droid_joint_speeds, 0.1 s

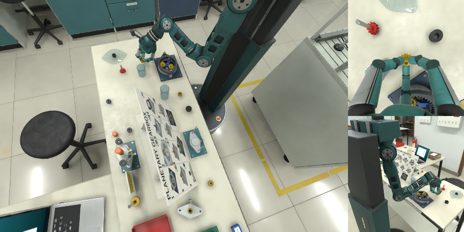R joints 48 3 126 34 -84 133, 396 -244 53, 26 -20 -95, -96 -12 -24, 10, tips 0 -13 152, 12 7 152, -12 7 152. Torso joints 641. Base. Camera 615 379 787, -24 -29 -93, -85 52 6

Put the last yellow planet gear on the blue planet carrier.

[0.00, -0.12, -0.13, 0.02, 0.21, -0.14, 1.00, 0.000, 0.000, 0.000, 0.000, 0.000, 0.000, 0.000, 0.000, 0.000, 0.114, 0.000, 0.000, 0.00]
